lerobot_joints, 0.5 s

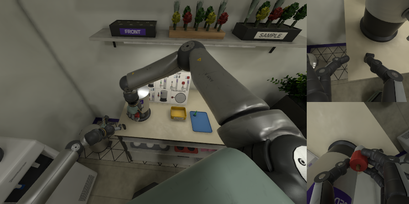R joints 100 16 -124 89 -61 0 52, 587 -116 172, 16 -7 -98, -35 93 -12, 33, tips 0 -23 144, 23 16 145, 0 27 146, -23 16 145. L joints 25 30 -47 92 -26 -30 136, 619 39 94, 58 -49 -65, -64 -77 1, 36, tips 0 27 145, 23 -103 129, 0 -26 146, -23 -102 129. Torso joints 856. Base. Head -25 47. Camera 129 -33 783, 62 -28 -73, -42 -91 0
{"right_j1.pos": 100.2, "right_j2.pos": 16.2, "right_j3.pos": -123.5, "right_j4.pos": 89.4, "right_j5.pos": -60.7, "right_j6.pos": 0.0, "right_j7.pos": 51.5, "right_grip.pos": 26, "right_thumb_x.pos": 0.0, "right_thumb_y.pos": -23.4, "right_thumb_z.pos": 144.5, "right_index_x.pos": 23.0, "right_index_y.pos": 15.6, "right_index_z.pos": 144.9, "right_middle_x.pos": 0.0, "right_middle_y.pos": 27.3, "right_middle_z.pos": 146.4, "right_ring_x.pos": -23.0, "right_ring_y.pos": 16.5, "right_ring_z.pos": 144.7, "left_j1.pos": 24.9, "left_j2.pos": 30.1, "left_j3.pos": -47.3, "left_j4.pos": 92.5, "left_j5.pos": -26.2, "left_j6.pos": -30.3, "left_j7.pos": 136.5, "left_grip.pos": 28, "left_thumb_x.pos": 0.0, "left_thumb_y.pos": 27.4, "left_thumb_z.pos": 145.2, "left_index_x.pos": 23.0, "left_index_y.pos": -102.5, "left_index_z.pos": 129.2, "left_middle_x.pos": 0.0, "left_middle_y.pos": -26.2, "left_middle_z.pos": 146.1, "left_ring_x.pos": -23.0, "left_ring_y.pos": -102.3, "left_ring_z.pos": 129.2, "t1.pos": 856.4, "forward.pos": 0.0, "left.pos": 0.0, "turn_left.pos": 0.0, "pan.pos": -24.6, "tilt.pos": 46.8}

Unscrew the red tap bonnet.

{"right_j1.pos": 103.3, "right_j2.pos": 13.6, "right_j3.pos": -128.6, "right_j4.pos": 89.7, "right_j5.pos": -56.6, "right_j6.pos": 3.0, "right_j7.pos": -9.4, "right_grip.pos": 14, "right_thumb_x.pos": 0.0, "right_thumb_y.pos": -10.4, "right_thumb_z.pos": 140.3, "right_index_x.pos": 23.0, "right_index_y.pos": 14.8, "right_index_z.pos": 144.8, "right_middle_x.pos": 0.0, "right_middle_y.pos": 15.7, "right_middle_z.pos": 144.4, "right_ring_x.pos": -23.0, "right_ring_y.pos": 15.7, "right_ring_z.pos": 144.6, "left_j1.pos": 24.9, "left_j2.pos": 30.1, "left_j3.pos": -47.3, "left_j4.pos": 92.5, "left_j5.pos": -26.2, "left_j6.pos": -30.4, "left_j7.pos": 136.5, "left_grip.pos": 29, "left_thumb_x.pos": 0.0, "left_thumb_y.pos": 27.3, "left_thumb_z.pos": 145.3, "left_index_x.pos": 23.0, "left_index_y.pos": -102.8, "left_index_z.pos": 128.9, "left_middle_x.pos": 0.0, "left_middle_y.pos": -26.1, "left_middle_z.pos": 146.1, "left_ring_x.pos": -23.0, "left_ring_y.pos": -102.8, "left_ring_z.pos": 128.6, "t1.pos": 856.7, "forward.pos": 0.1, "left.pos": -0.1, "turn_left.pos": 0.0, "pan.pos": -24.6, "tilt.pos": 46.8}
